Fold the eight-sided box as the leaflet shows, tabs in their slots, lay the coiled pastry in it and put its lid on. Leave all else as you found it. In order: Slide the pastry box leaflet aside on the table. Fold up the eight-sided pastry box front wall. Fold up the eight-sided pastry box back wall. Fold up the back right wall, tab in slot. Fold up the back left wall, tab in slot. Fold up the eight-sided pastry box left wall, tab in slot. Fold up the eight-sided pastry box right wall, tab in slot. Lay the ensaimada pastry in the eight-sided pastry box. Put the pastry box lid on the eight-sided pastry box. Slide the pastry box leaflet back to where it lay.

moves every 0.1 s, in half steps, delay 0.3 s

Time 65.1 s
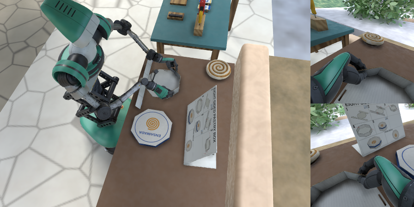C558 R513839485561570536555495417000t515538623i523553624m507551624r490543556l478541551e401817437 L521841533544570444419505442000t516460624i523447625m506448624r490457556l478458551e426800611

R500506503 L498508497
R500506503
Lt502488495i498506497m500509495
hold
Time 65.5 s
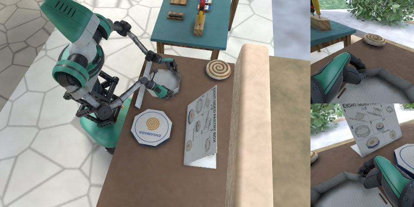C558 R512839485563570533552494415000t515539623i524553624m504551624r490543556l478541551e402817439 L520841533547569446421505439000t516460624i523447625m506447624r490457556l478458551e426802610

hold
Rt501506498i500499499m501495497 Lt501494498i500503499m499505498
R498502501t500499500i500499500m500499500 L499502498t500500501i501500500m499500500
Ri500501500m500501500 Lt500501500i500499500m499499500
Rt500498500i500502500m499501500 L500502500t500502500i500498500m499498500
R500498500t500498500i500503500m500502500 L498500501t500502500i500498500m500498500
R497496500t500497500i500503500m499502500 L498496501t500503500i500497500m500498500e504492505
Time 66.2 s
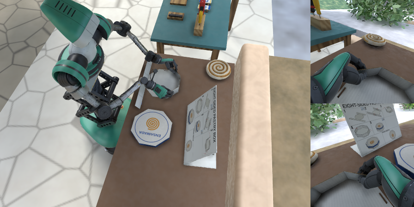C558 R512839485563570533552494415000t515538623i524554625m504552624r490543556l478541551e401817439 L520841533547569446421505439000t516461624i524446625m507446624r490457556l478458551e425802610

R495490496t500491500i500510500m500511500r500499504l500500502 L495490504t500509500i500491500m500491500r500502503l500501503
R491486494t500486501i500515501m501516501l500499503 L493484508t499514501i500486501m500486501r500503504
R486476491m502515501r500498507l500498506 L488476514t499513501i500487501m500486501r500502506l501502506
R479468488i500508501m502509501 L484468519l500501504
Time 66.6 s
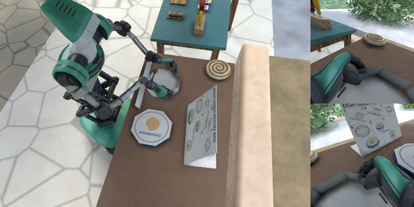C558 R512838485563570533552494415006t515535623i524557624m503555624r490543556l478541551e401817438 L520841533547570446421505439005t516464624i523443625m506444624r490457556l478458551e426801611

R474466492m502504500r500500504l500500503 L481470522501500502500r500500503l500500503
R469472496500500503500r500500502l501500502 L472480523501498504500r500500502l500500502
R454478505498500504500r500500502e486504485 L454490525501498504500r500500502
R435480514497500502500l501499502e476508485 L434494522501500504500r500500502
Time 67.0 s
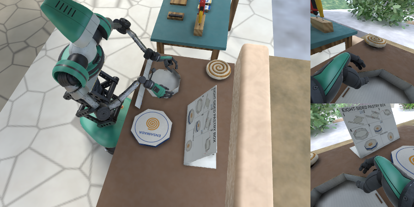C558 R508833483563570533552494415034t515522624i524571625m505571625r490541563l478539557e399818436 L517836536547570446421505439033t515477625i523429626m506429625r490460562l478460556e424796616

R420476517r500500502e465512486 L420480520r500500502l501500501
R415474517500500497500r500499501e460512487 L416466515498502497500r500500502
R432480513e467508490 L434466509498502494500
R459488508502500499500 L461474504499502496500l500501501
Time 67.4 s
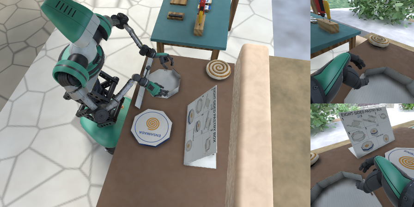C558 R497828485562571532552494415035t515522624i524572626m506572625r490541565l479539559e394819433 L506833541545572447422503438035t515478625i523429626m506428625r490460564l478460558e419788624

R482494503 L484486502
hold
R500500500
hold
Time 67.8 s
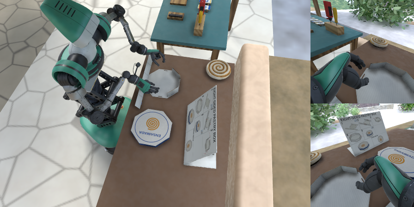C558 R484824487563570533552494415035t515522624i524572626m506572625r490540566l479539559e388821431 L494826543547570446421505439035t515478625i523429626m506428625r490460566l478461559e416779629

hold
hold
B496501501
B485504503
R497498502 B471508505
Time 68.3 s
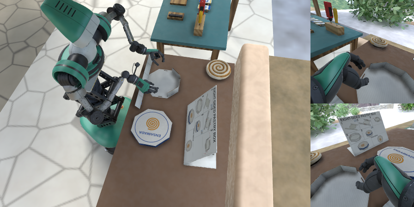C558 R484824487563570533552494415035t515522624i524572626m506572625r490540566l479539559e388821431 L494826543547570445421505439035t515478625i523429626m506428625r490460566l478461559e416779629

B458511506
B450512508
B447513508
B451512508
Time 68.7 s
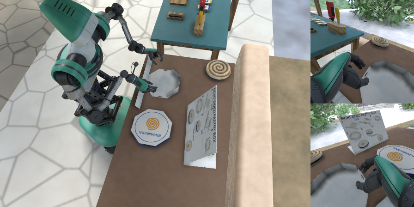C558 R477825492562571534553494415035t515522624i524572626m506572625r490540566l479539559e379821437 L486827549547570446422505438035t515478625i523429626m506428625r490460566l478461559e404779636

B459510507
B472507505
B486504502
hold
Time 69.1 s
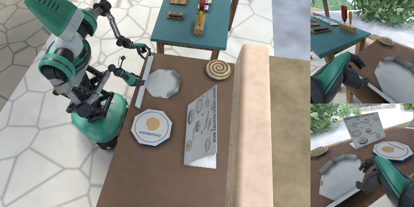C558 R456824506562570535555493417035t515522624i524572626m506572625r490540566l479539559e362821447 L464826562549569447423505436035t515478625i523429626m506428625r490460566l478461560e382779646

hold
hold
hold
hold
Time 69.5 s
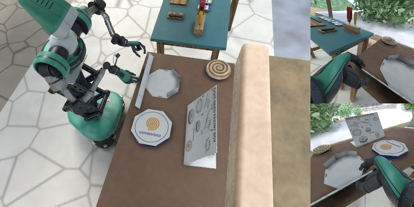C558 R452824509562570536555494417035t515522624i524572626m506572625r490540566l479539559e359821449 L460826565549570447424505436035t515478625i523429626m506428625r490460566l478461559e379779648

hold
hold
R504500495494498502500 L504504499507504500500
R504498492488496504500 L507508502516510498500
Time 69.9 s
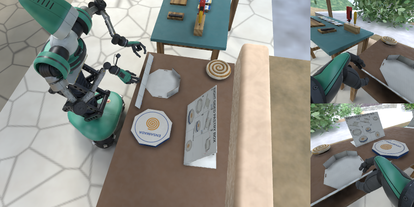C558 R452824509562570536555494417035t515522624i524572626m506572625r490540566l479539559e359821449 L459826565549570447424505436035t515478625i523429626m506428625r490460566l478461560e378779648

R506500485478494507500 L512514506528516494500
R508504477467490510500 L518518507540522493500
R507508472460486513500 L524518505547524492500
R504512469456486515500e526478475 L524518505552524493500
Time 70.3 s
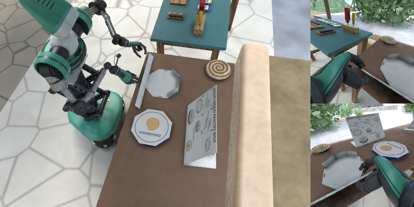C558 R453824507559574532557490419035t515522624i524572626m506572625r490540566l479539559e361819448 L461828566547573451421511440035t515478625i523429626m506428625r490460566l478461560e379779648

R504514465455484516500 L522516503554522495500
R503516460452482516500 L520514503554520495500
R499516458450482517500 L516512498553518498500
R498516454450482520500 L512510493553516500500
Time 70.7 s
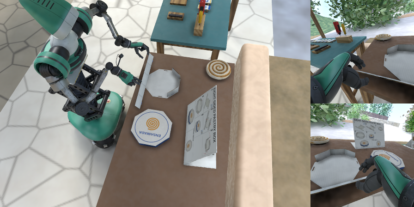C558 R454827500549586513566473430035t515522624i524572626m506572625r490540566l479539559e366815443 L465833568544585472413533464035t515478625i523429626m506428625r490460566l478461560e382784645

R498514451448482521500e517470470 L510506490554514502500
R497514450448482521500e514468469 L505502486552514503500
R496512445450484520500e510472470 L501498484551512504500
R495508446454486519500e504476472 L497496482546510505500
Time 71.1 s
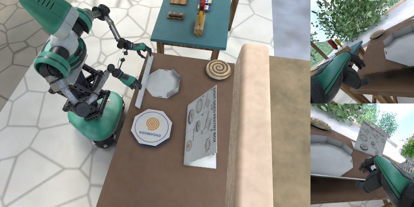C558 R453831490537592485579461453035t515522624i524572626m506572625r490540566l479539559e369810437 L469835568543590501410543491035t515478625i523429626m506428625r490460566l478461560e386790640

R494506459466490515500e503482480 L496496485535508504500
R498502474480494510500 L496496491522504503500
R499502488491496504500 L496498498510502503500
L499498498
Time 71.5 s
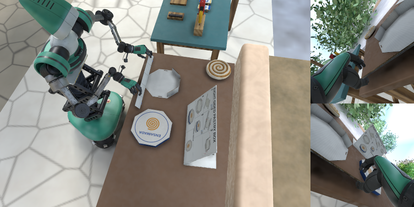C558 R452833477527586457589461477035t515522624i524572626m506572625r490540566l479539559e370804431 L469835566542586529409539514035t515478625i523429626m506428625r490460566l478461560e392795633

R498500501500500500500 L500498500500500500500
hold
hold
R500498500
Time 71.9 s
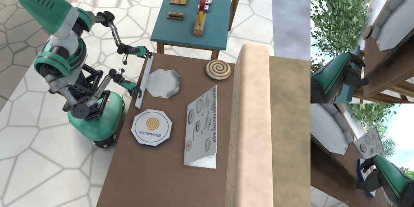C558 R452833475525584452591462482035t515522624i524572626m506572625r490540566l479539559e370804430 L468834565541584535409537518035t515478625i523429626m506428625r490460566l478461560e393796632

R500502497t500505500i500494500m500495500 L501502502t500493500i500507500m500505500
R501510494 L504510505
R503518490t500505500i500494500 L509518508i500507500m500505500
R505524486t500504500i500494500m500495500 L511522512t500494500i500507500m500505500
R506524485t500504500i500494500m500495500 L511524512t500495500i500507500m500505500
R506524485t500504500i500494500 L510524510t500495500i500507500m500505500e501496502
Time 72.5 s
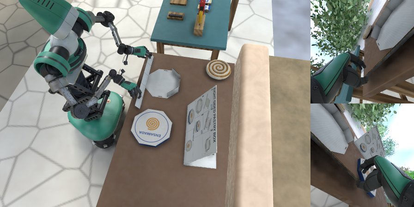C558 R452835474525584452591463482026t515526624i524566626m506568625r490540566l479539559e369804430 L469837566541584535409537518023t515472625i523435626m506433625r490460566l478461560e392796632

R506518488t500504500i500494500m500495500 L508520507t500494499i500507499m500505500
R502510493t500504500i500494500m500495500 L505510504t500494500i500507500m500505500
R500504497t500504500i500494500m500495500 Lt500495500m500505500
Rt500505500i500493499m500495500 L500500500t500496500i500501499m500505500
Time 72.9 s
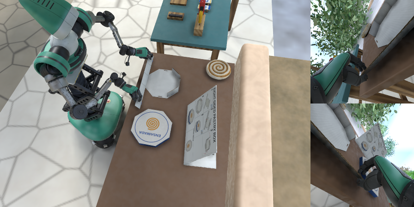C558 R453840471525584452591463482015t515531624i524559626m506562625r490540566l479539559e368804429 L472841568541584535409537518010t515466625i523443626m506439625r490460566l478461560e392795632

Rt500505500m500495500 Lt500500499m500505500
R501498502498500501500t500505500i499499499m500495500 L501500502502502499500m500505500
R507496500497494502500t500500499m500495500 L509496498503508498500t500495499i499506499m500501499
R517490500494482502500t500504498i499497499m500499499 L516490495507518500500t501489497i499508498m500502498r500500498l501500499
